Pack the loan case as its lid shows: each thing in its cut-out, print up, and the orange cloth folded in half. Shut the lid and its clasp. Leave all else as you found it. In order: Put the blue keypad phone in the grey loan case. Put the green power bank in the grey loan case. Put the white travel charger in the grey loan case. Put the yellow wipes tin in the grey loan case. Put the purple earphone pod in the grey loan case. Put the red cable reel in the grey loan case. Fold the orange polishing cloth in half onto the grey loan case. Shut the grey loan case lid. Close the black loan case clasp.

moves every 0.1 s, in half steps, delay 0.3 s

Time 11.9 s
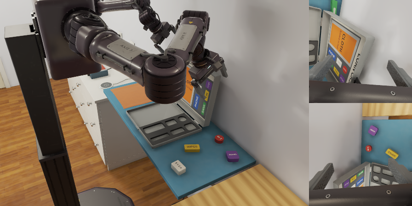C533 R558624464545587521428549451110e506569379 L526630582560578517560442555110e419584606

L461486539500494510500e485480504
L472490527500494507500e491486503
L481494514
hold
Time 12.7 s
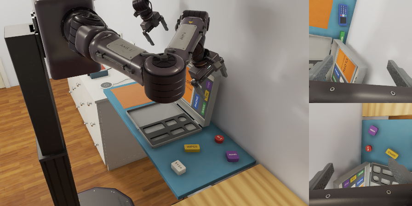C533 R558624464545587521428549451110e506569379 L511625601545587521565452558110e410572610

L497498498
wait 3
R498502499
R498508499e504514505 L497506498e504508501
R497516501e504524505 L497516498e504518501
R497522501e504530505 L497524501e506528499
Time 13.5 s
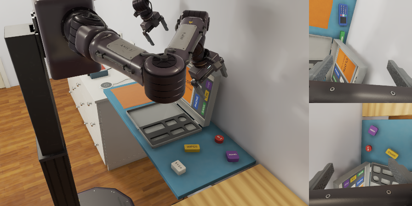C533 R558624464545587521428549451110e506569379 L511625601545587521565452558110e410572610

R498530499e503532502 L499530502e506532499
R497540498e502538501 L498540499e504540501
R498546499e502544501 L498546499e503544499
R498542499e502540501 L497542498e503540499
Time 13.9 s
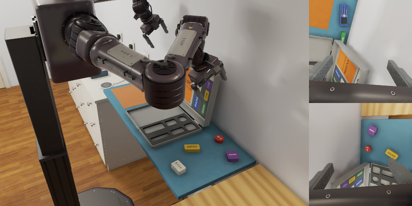C533 R558628464545587521428549451110e506573380 L511629601545587521565452558110e410576610

R497536501e503536502 L497536498e504536501
R497536501e503540502 L497536501e504540501
R497536498e503542502 L497536501e506542499
R498536499e503542502 L498536499e506542499
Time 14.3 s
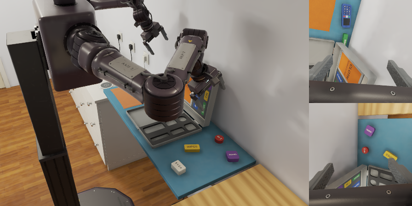C533 R558638464545587521428549451110e506582379 L511639601545587521565452558110e409584610

R498532499e503536502 L498532499e506536499
R498532499e503532502 L497532498e504532501
R497536498e503540502 L497536498e504538501
R496540499e503546502 L498540499e506544499
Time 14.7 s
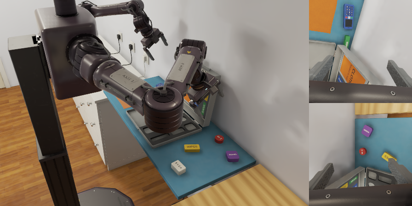C533 R558647464545587521428549451110e506590379 L511648601545587521565451558110e410593610

R497536501e502540504 L497536501e504542501
R500532500e503536502 L497534501e504536501
R498536499e503540502 L498538499e504540501
R497542498e503544502 L498540499e506544499
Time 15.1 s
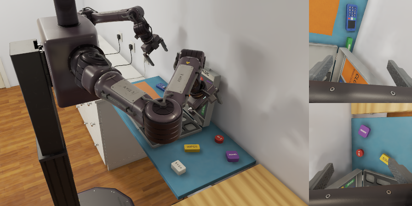C533 R558655464545587521428549451110e506599379 L511656601545587521565452558110e410601610

R498542499e503544502 L497542498e504544501
R498542499e503546502 L498542499e504544501
R498542499e503546502 L498540499e506546499
R497540501e503544502 L498538499e506544499
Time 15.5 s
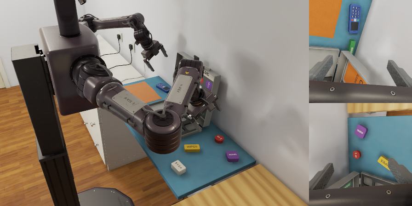C533 R558664464545587521428549451110e506607379 L511665601545587521565451558110e410610610

R497534501e503540502 L497536501e503538499
R498534499e503536502 L497534501e503536499
R498534499e503536502 L497534498e504536501
R498538499e503542502 L497538498e504542501
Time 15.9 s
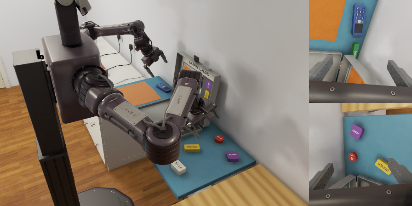C533 R558673464545587521428549451110e506617379 L511674601545587521565452558110e410620610

R498542499e503546502 L498542499e504546501
R498544499e502546501 L498544499e506546499
R497538501e502542501 L498536499e506540499
R497530501e503534502 L497530501e504534501
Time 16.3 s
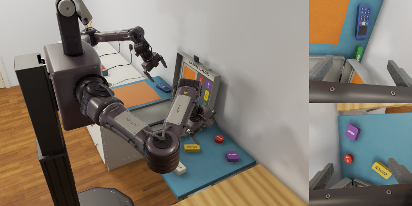C533 R558682464545587521428549451110e506625379 L510683601545587521565451558110e410628610

R498522499e505534503 L498524499e507534500
R498514499e503528502 L498514499e507526500
L498504499e506514499
Le506502499
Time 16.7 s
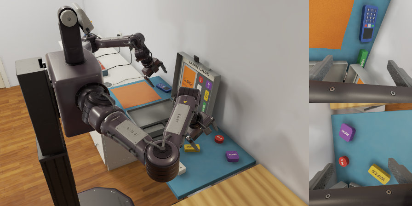C533 R558690464545587521428549451110e506634379 L510691601545587521565452558110e410637610

hold
hold
R498500499 L498500499
L498500499500500500460
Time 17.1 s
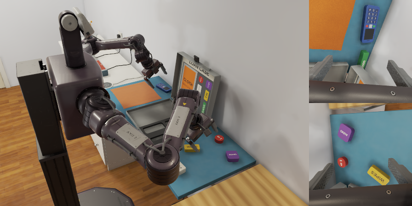C533 R558691464545587521428549451110e506637380 L510692601545587521565452558110e410640610

L502506508497500505500
L507514522495500511500e524490500
L511524537491500520500e546480497
R498500499 L516530547487500525500e563478493
L519534554485500529500e577476487
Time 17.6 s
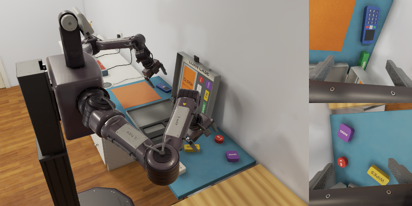C533 R558691464545587521428549451110e506638380 L511694602543588520567454559097e411640610

L518534556486500531500e590468479
L514534551487500530500e595470471
L513534545489500526500e599478461
Re503496502 L507534536491500523500e599486451
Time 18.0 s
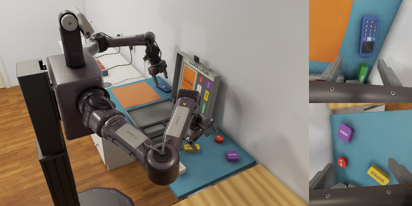C533 R558692464545587521428549451110e506637380 L515701613524597510574475562070e423635608

L503534524492498519500e590496450
L501524513496498512500e566504453
L499510504e538504473
Re502510504 Le515504489
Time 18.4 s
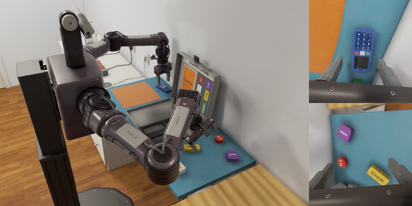C533 R558692464545587521428549451110e506637380 L518709622504600501577496563070e443630600

L493502500500500500500
hold
hold
L497522498
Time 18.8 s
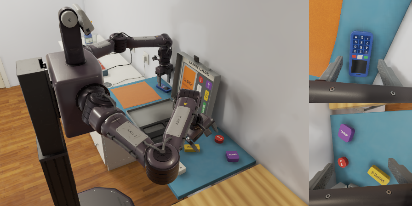C533 R558692464545587521428549451110e506636379 L518711624500600500577500564070e451630595

L497540498501500498460e509516494
L496532499501500498460e505504496
L496512499501500498460
hold
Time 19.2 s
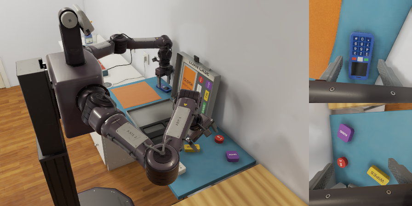C533 R558692464545587521428549451110e506638380 L518715624500600500577500564070e452631595

L497496498500500500460
L497498498500500500460
L497498498500500500490
L496498499500500500490
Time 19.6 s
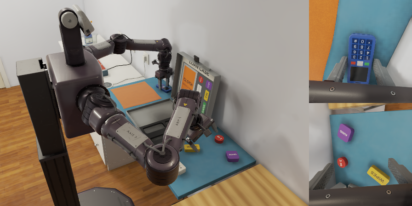C533 R558691464545587521428549451110e506638380 L518718624501600500577499564048e451631595

L497498498500500500490
L497498498
hold
hold
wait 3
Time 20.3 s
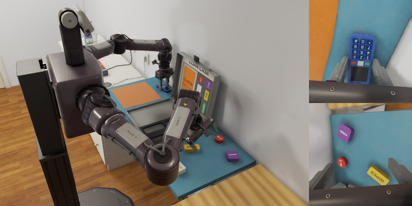C533 R558692464545587521428549451110e506638380 L518718624501600500577499564047e452631595

L494498498
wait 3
L497476498
L497454493500504500500e503468499
L493440471500518500500e488446506
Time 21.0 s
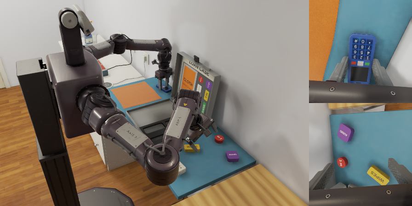C533 R558692464545587521428549451110e506638380 L518718624501600500577499564047e451631595

L487440445500532500500e475438512
L482460420500542500500e473446511
L481486404499546502500e482464505
L481498400499546502500
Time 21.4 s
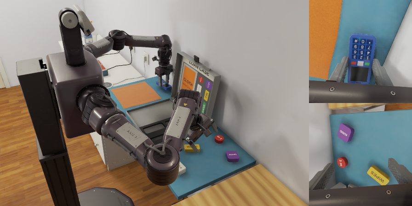C533 R558692464545587521428549451110e506638380 L518710621501600500581499559047e449624597

L484498399500546500500
L483498398498548499500
L483498398497548501500
L481498400499548502500
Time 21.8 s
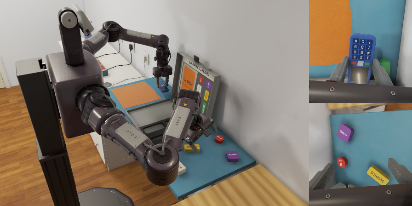C533 R558692464545587521428549451110e506638380 L514705602500600500596499528047e443615599

L483498398500548500500e524488483
L483498398500546500500
L481498400500546500500
L481498400500548500500
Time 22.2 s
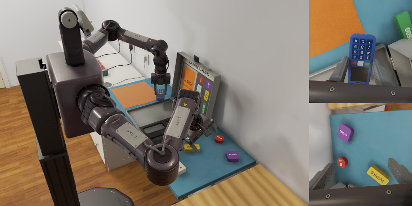C533 R558692464545587521428549451110e506638380 L511705582500600500600500496047e443614599

L483500398499548502500
L483500398499546502500
L481498400500546500500e543490459
L481498400498548499500e543488455
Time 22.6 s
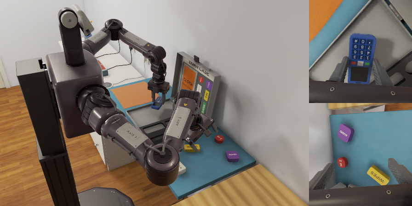C533 R558692464545587521428549451110e506638380 L508705557500600500590500456047e449611595

L482502403498548499500
L484514411500544500500
L486528425500538500500
L492534456498522499500
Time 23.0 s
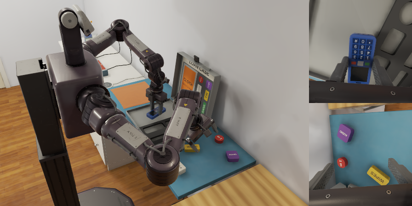C533 R558692464545587521428549451110e506638380 L504705534500600500568500427047e458609586

L495532487
L497520501500500500500
L498506503500500500500
hold
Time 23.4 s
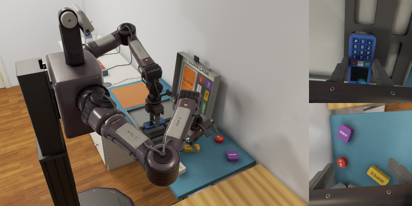C533 R558692464545587521428549451110e506637380 L502709518500600500546500411047e467612576

hold
hold
hold
L498498503
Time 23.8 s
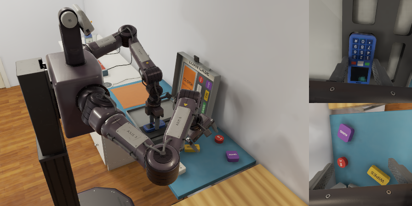C533 R558692464545587521428549451110e506637380 L502713518500600500546500411047e468613576

L499498504
hold
hold
hold
L497500501
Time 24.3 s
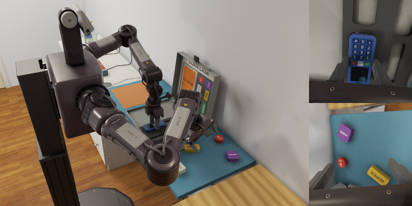C533 R558692464545587521428549451110e506637380 L502713518500600500546500411047e467613576

L496502499
L496506499
L496508499
L497510501
L497510501
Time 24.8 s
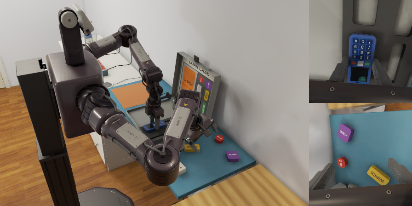C533 R558692464545587521428549451110e506637380 L502714518500600500546500411047e467613576

L497508501
L497504501
L497502501
hold
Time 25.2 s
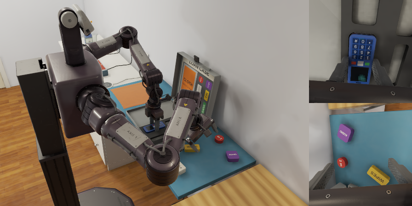C533 R558692464545587521428549451110e506637380 L502716518500600500546500411047e468615576

hold
L497498501
hold
hold
hold
L497498501500500500510
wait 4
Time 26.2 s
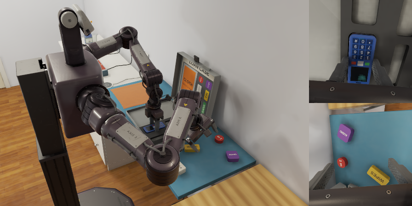C533 R558692464545587521428549451110e506637380 L502716518500600500546500411047e468615575

L499500502
L499492502
L496472502
L497458515499490502509
L501454542497468505500
